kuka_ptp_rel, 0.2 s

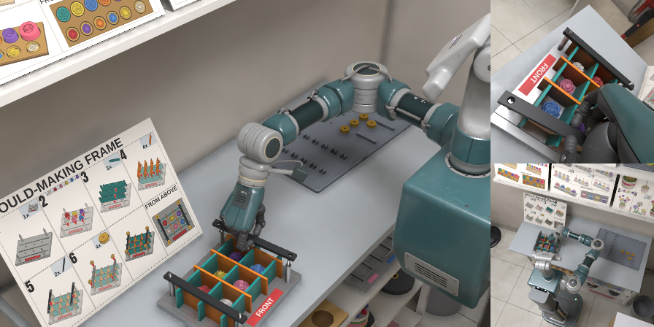R joints 87 14 -90 100 95 -66 -13, 408 144 88, -1 -21 -98, -14 97 -21, 4, tips 17 33 107, 18 59 108, 7 45 64, -10 43 57, -22 42 52. Torso joints 672. Base. Camera -220 868 1034, 53 -59 -61, -75 -66 -1

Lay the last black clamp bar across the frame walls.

PTP_REL {A1 -0.09, A2 0.18, A3 0.11, A4 0.15, A5 0.07, A6 0.13, A7 0.21}
GRIP(0.0)
SET_little({little_x 0.4, little_y -1.0, little_z 0.4})
